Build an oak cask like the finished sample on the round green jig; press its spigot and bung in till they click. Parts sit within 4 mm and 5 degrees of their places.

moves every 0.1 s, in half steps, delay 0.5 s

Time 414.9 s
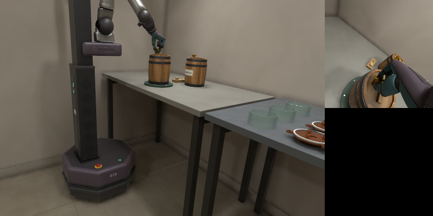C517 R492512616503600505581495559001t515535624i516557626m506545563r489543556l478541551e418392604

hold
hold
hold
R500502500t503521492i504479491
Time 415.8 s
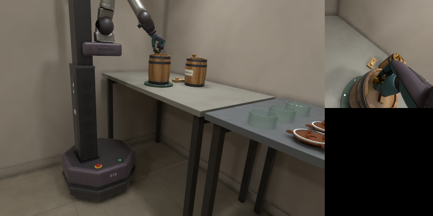C517 R492515616503600504581495559001t515535624i516557626m506545563r489543556l478541551e420393602

hold
R498500500500506500500
R498498498500510500500
R498498500500510500500
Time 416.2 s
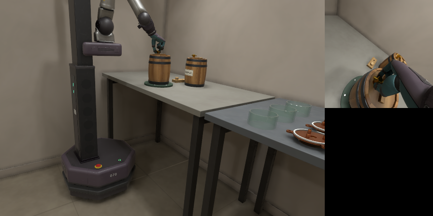C517 R492516616503600505581495559000t515535624i517557626m506545563r489543556l478541551e421393602

R498500500500508500500
R500502500
R500504500
R498508500
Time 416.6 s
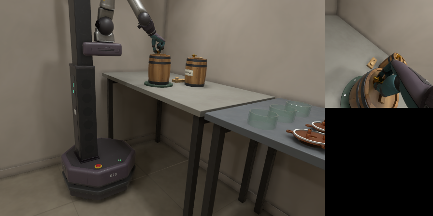C517 R492516616503600505581495558000t515536624i516557626m506545563r489543556l478541551e420393602

R498510500
hold
hold
hold
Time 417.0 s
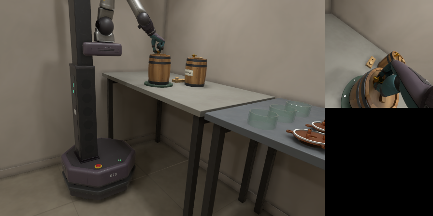C517 R492516616503600504584495554000t515535624i516557626m506545563r489543556l478541551e420393602

R498512500
R498516500
R498520498
R498524498
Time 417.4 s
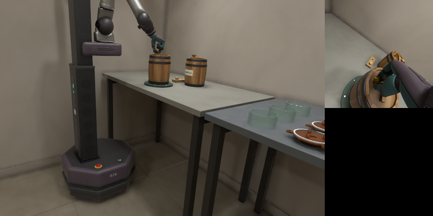C517 R492516616504600504584494553000t515536624i516557626m506545563r489543556l478541551e420393602

R498526500
R500530500
hold
R500528500
R498520500
R498512500
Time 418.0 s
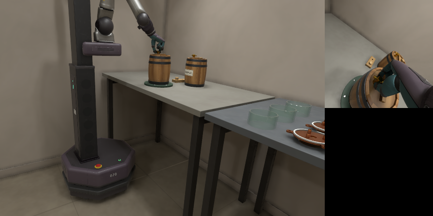C517 R492516616504600504584494554000t515536624i516557626m506545563r489543556l478541551e421393602

R498504500
R498498500
R498494500
R498494500
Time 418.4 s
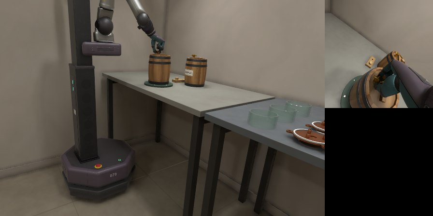C517 R492516616504600504584494553000t515536623i516557626m506545563r489543556l478541551e421393601

R500492500
R500492500
hold
hold
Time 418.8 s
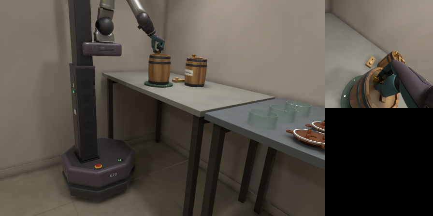C517 R492516616504600504584495554000t515536623i516557626m506545563r489543556l478541551e420393602

R498498500
hold
hold
R498502500
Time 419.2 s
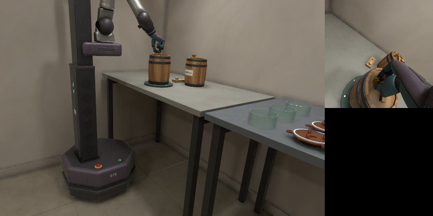C517 R492515616503600504584495553000t515536624i516557626m506545563r489543556l478541551e419392603

R498504500
R498506500
R498506500
R498504500
hold
